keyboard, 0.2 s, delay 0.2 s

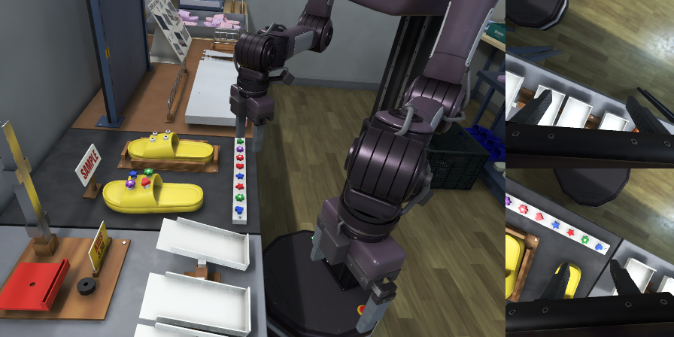R 25 435 714, 0 100 1, 55 0 -83, 59. L 157 413 303, 0 100 0, 37 0 -93, 110. Base. Camera 650, 5 59 81, 100 -8 0

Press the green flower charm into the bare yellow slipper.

R> a2 f46 w4 q5 x28
